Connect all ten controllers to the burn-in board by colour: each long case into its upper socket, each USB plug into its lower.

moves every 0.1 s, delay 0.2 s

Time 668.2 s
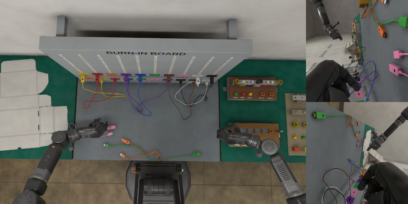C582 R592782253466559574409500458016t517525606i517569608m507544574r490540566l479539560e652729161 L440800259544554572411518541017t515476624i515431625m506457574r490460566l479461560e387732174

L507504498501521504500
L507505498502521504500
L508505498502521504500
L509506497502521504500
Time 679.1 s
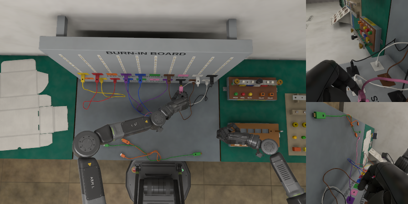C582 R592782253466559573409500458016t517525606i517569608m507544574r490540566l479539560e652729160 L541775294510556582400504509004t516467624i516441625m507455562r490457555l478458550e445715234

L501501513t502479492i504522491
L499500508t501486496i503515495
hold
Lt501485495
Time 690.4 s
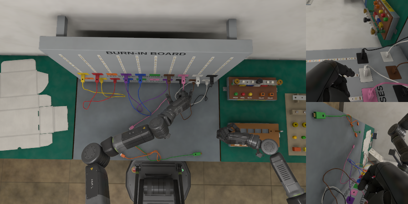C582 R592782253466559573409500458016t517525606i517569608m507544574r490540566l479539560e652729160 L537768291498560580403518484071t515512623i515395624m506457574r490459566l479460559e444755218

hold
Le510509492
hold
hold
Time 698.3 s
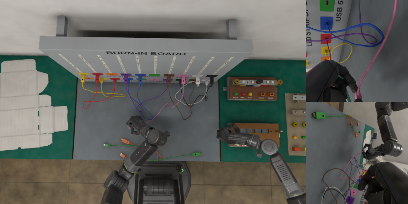C582 R592782253466559574409500458016t517525606i517569608m507544574r490540566l479539560e652729161 L476803252434571475518483403004t518467607i518441609m506455563r490458556l478458551e461783184

L503487505494519494500
L504488507495520495500
L506490507496521496500
L506492508496521497500
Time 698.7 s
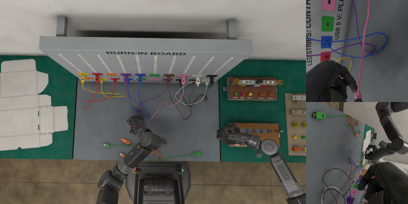C582 R592782253466559574409500458016t517525606i517569608m507544574r490540566l479539560e652729161 L477798254436576486491475404004t518467607i518441609m506455563r490457556l478458551e454782185

L507494509497521498500
L507496510498521499500
L507498510499521499500
L507499510501521500500t501490495i502511494
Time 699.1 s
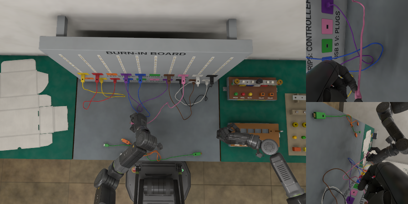C582 R592782253466559574409500458016t517525606i517569608m507544574r490540566l479539560e652729160 L480794257437578501463471412004t518467607i518441609m506455563r490457556l478458551e450781187

L507500510502521500500t501488493i502513492e491499498
L508501510503521500500t501486492i502515491
L508502510504521499500t501487493i503514492r500499499
L508502509506520499500t501486492i502515491
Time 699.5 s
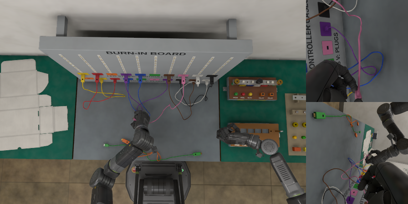C582 R592782253466559574409500458016t517525606i517569608m507544574r490540566l479539560e652729160 L483794262440578519440471426004t518467607i518441609m506455563r490457556l478458551e446779188

L509502509507520498500t502485492i500516490
L509502508508520498500t502483490i500517488
L510502508508520497500t502485492i499516490
L510502507509519497500t503483490i502518488
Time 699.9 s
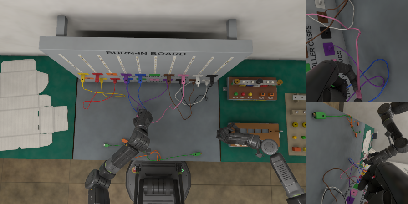C582 R592782253466559574409500458016t517525606i517569608m507544574r490540566l479539560e652729160 L487795267448576540421476444004t517467606i522442609m506455563r490457556l478458551e440779187

L511502506509519496500t503484491i503517489
L512502505509519495500t502483490i503518488
L513503503509519494500t501484491i503516490
L515504502509519494500t502483489i504517488
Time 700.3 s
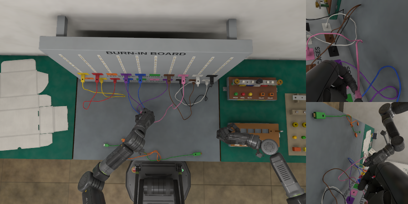C582 R592782253466559574409500458016t517525606i517569608m507544574r490540566l479539560e652729160 L492796271464571560408484464004t518467607i518441609m506455563r490457556l478458551e433777184

L516504500509518493500t502482489i503518487
L516503501508517493500t502484491i502517489
L514503504507514493500t502483489i504518488
L513505516505510495500t501487492i503514491m500500499
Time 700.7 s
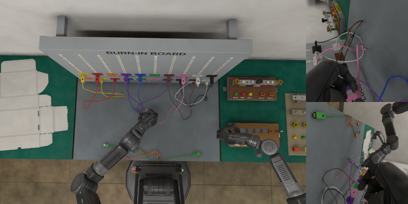C582 R592782253466559574409500458016t517525606i517569608m507544574r490540566l479539560e652729160 L499797272487565575401495487004t518467607i518441609m506455563r490457556l478458551e426774183

L514507533t500491495i501510494l500499499
L511508547500502499500t500492496i502509495
L507507550t500490494i502511493
L501506547t501488493i503513492
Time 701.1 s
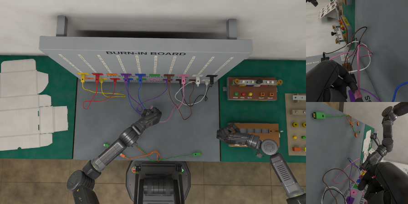C582 R592782253466559574409500458016t517525606i517569608m507544574r490540566l479539560e652729160 L505799278502560580400502501004t519467607i518441609m506455562r490457556l478458551e424771189

L500504541t501486492i503514491l500501501e516486529
L499503534t501484491i503516490m500500501e515487524
L500503529t501483490i501517488
L499502524t501485491i502516490
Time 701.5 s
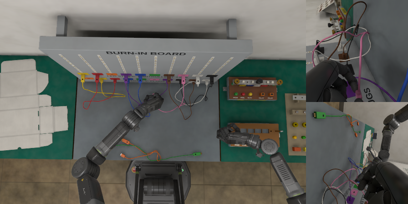C582 R592782253466559573409500458016t517525606i517569608m507544574r490540566l479539560e652729160 L507802297502561580400502502004t518467606i521441609m506455562r490457555l478458550e431764203

L500502519t501489494i502512493m500500499
L499500512t500492496i501509495l501499499
L499500505
L499499501l501500500
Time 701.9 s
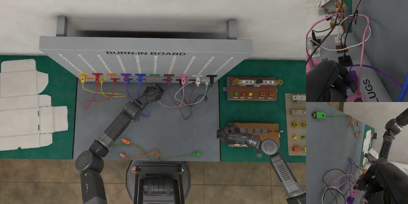C582 R592782253466559573409500458016t517525606i517569608m507544574r490540566l479539560e652729160 L508803307502561580400502502004t518467607i518441609m506455563r490457555l478458551e436760211

L499499499m500500501
hold
hold
hold
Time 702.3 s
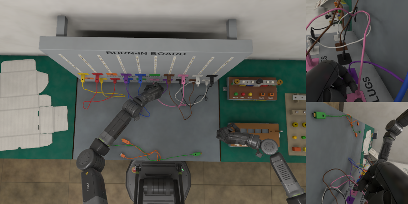C582 R592782253466559573409500458016t517525606i517569608m507544574r490540566l479539560e652729160 L508803309503561580400502502004t518467607i518441609m506455562r490457555l478458551e437759212

hold
L499499498
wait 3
L499499502
L500498505
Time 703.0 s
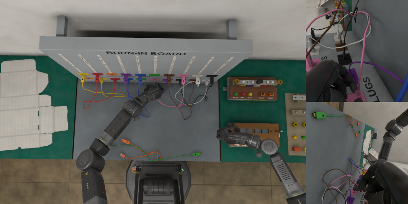C582 R592782253466559573409500458016t517525606i517569608m507544574r490540566l479539560e652729160 L508803309503561580400502502004t518467607i518441609m506455563r490456555l478458551e437759212

L500498507
L500498506500501500500
L499499505
L500499504
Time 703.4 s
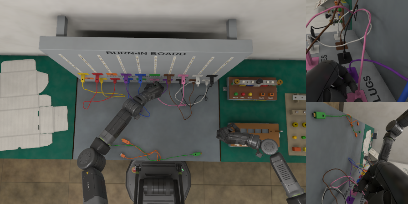C582 R592782253466559573409500458016t517525606i517569608m507544574r490540566l479539560e652729160 L508803311503561579400502502004t518467607i518441609m506455563r490456555l478458551e438758213

L500499503500500503500
L500498503499500506500
L500498503499500509500
L499499504499500508500t500490494i502511493
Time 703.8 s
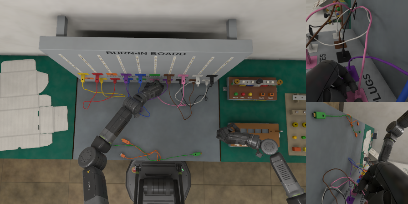C582 R592782253466559573409500458016t517525606i517569608m507544574r490540566l479539560e652729160 L508803312502561579400499503004t518467607i518441609m506455563r490456555l478458551e439757214

L498500504499501501500t501488493i503513492
L498499504499501494500t501486492i503515491
L498499504499500497500t501485491i503516490
L499499504499500503500t501483491i501517489
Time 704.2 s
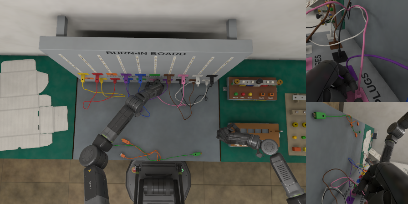C582 R592782253466559574409500458016t517525606i517569608m507544574r490540566l479539560e652729160 L508803313499562578400493504004t519467606i520441608m506455563r490456555l478458551e441755216

L499499505500500501500t501482490i502518488
L499499506500500495500
L498500506500500496500i504518489
L498499506500500501500
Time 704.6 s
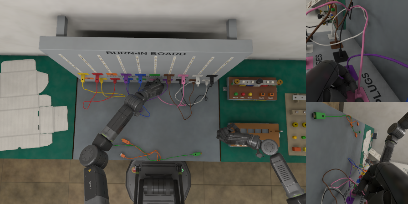C582 R592782253466559574409500458016t517525606i517569608m507544574r490540566l479539560e652729160 L508803314500563578400495504004t520467606i519441608m506455563r490456555l478458551e441755217

L499499506
hold
hold
hold
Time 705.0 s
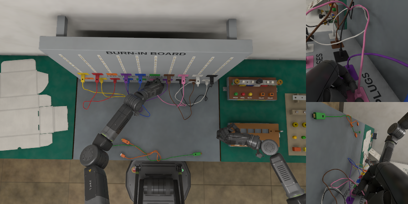C582 R592782253466559574409500458016t517525606i517569608m507544574r490540566l479539560e652729160 L508803314500563577400495504004t520467606i518441608m506455563r490456555l478458551e442755217

L498498506495499500500
L498497506492499500500
L498498506497499500500
L498500505507500500500
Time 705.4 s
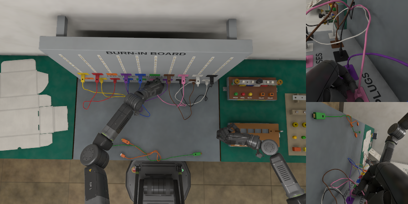C582 R592782253466559574409500458016t517525606i517569608m507544574r490540566l479539560e652729160 L508803314500568574400495504004t520467606i518441608m506455563r490456555l478458551e443753219

L498502505513500499500e495507494
L498502505513500499500
L498500505504500500500
L498498506494500500500
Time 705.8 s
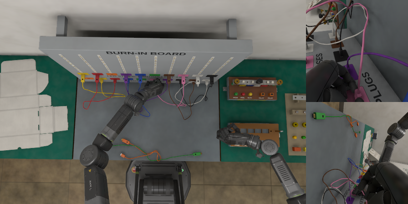C582 R592782253466559574409500458016t517525606i517569608m507544574r490540566l479539560e652729160 L508803314500560580400495504004t520467606i518441608m506455563r490456555l478458551e442755217

L499496507488500500500
L499496507488499500500
L499498506496499500500
L498500506506500500500t498482489i504518489
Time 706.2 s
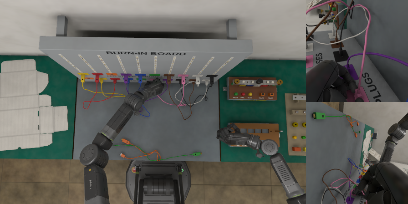C582 R592782253466559574409500458016t517525606i517569608m507544574r490540566l479539560e652729160 L508803314500566575400495504004t520467606i518441608m506455563r490456555l478458551e442753218

L498501505513500499500
L498502505513500499500
L498500506504500499500
L498498506495500500500
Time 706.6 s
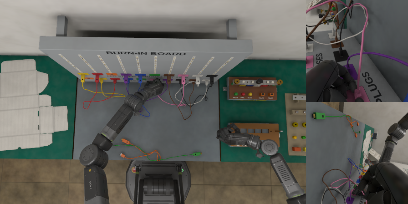C582 R592782253466559574409500458016t517525606i517569608m507544574r490540566l479539560e652729160 L508803314500560580400495504004t520467606i518441608m506455563r490456555l478458551e442754218

hold
L499498506497499500500
hold
hold
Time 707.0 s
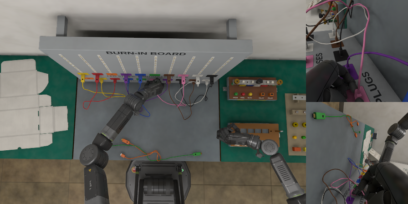C582 R592782253466559574409500458016t517525606i517569608m507544574r490540566l479539560e652729160 L508803315500563578400495504004t520467606i518441608m506455563r490456555l478458551e442754218

L498499505500500500500
hold
L499499504
L499498505497500500500
